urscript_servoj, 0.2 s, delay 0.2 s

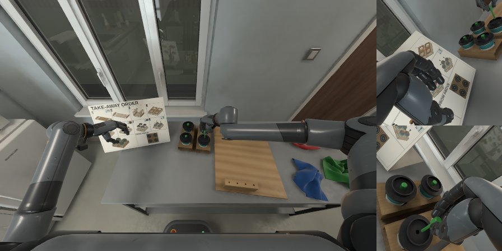R joints 65 62 -91 110 41 -37 56, 578 -98 164, -1 0 -100, 85 52 -1, 4, tips 17 37 123, 25 59 125, 6 54 124, -14 43 57. L joints -5 38 14 114 73 -72 -32, 508 342 204, 13 -21 -97, -77 60 -23, 44, tips 17 -17 124, 26 -77 124, 6 -77 124, -15 -77 121. Torso joints 811. Base. Head 0 49. Camera 128 0 723, 66 0 -75, 0 -100 0
servoj([1.1388, 1.0775, -1.5825, 1.9193, 0.7077, -0.6428, 0.9836]) # right
rq_move(245) # right
set_thumb([0.017, 0.037, 0.123]) # right
set_index([0.025, 0.059, 0.125]) # right
set_middle([0.006, 0.054, 0.124]) # right
set_ring([-0.014, 0.043, 0.057]) # right
servoj([-0.0896, 0.6571, 0.2380, 1.9939, 1.2667, -1.2530, -0.5588]) # left
rq_move(139) # left
set_thumb([0.017, -0.017, 0.124]) # left
set_index([0.026, -0.077, 0.124]) # left
set_middle([0.006, -0.077, 0.124]) # left
set_ring([-0.015, -0.077, 0.121]) # left
set_torso([0.811])
set_base([0.000, 0.000, 0.0000])
set_head([0.0008, 0.8494])

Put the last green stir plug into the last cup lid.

servoj([1.0307, 1.0853, -1.5429, 1.9053, 0.5499, -0.5645, 1.0569]) # right
rq_move(255) # right
set_thumb([0.019, 0.048, 0.119]) # right
set_index([0.024, 0.051, 0.122]) # right
set_middle([0.006, 0.050, 0.122]) # right
set_ring([-0.013, 0.043, 0.057]) # right
servoj([-0.0884, 0.6571, 0.2378, 1.9914, 1.2674, -1.2531, -0.5600]) # left
set_index([0.027, -0.077, 0.124]) # left
set_base([0.000, 0.000, 0.0005])
set_head([-0.0006, 0.8497])
